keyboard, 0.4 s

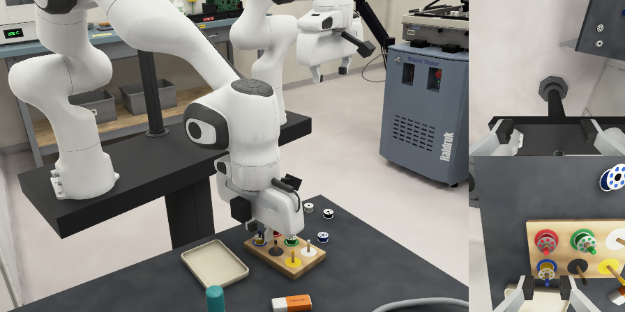R 17 472 684, 0 100 0, 64 0 -77, 29. L 213 261 1006, 0 100 0, -77 0 -64, 80. Camera 516, -3 42 91, 100 6 0

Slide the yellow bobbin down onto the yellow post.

R> f10
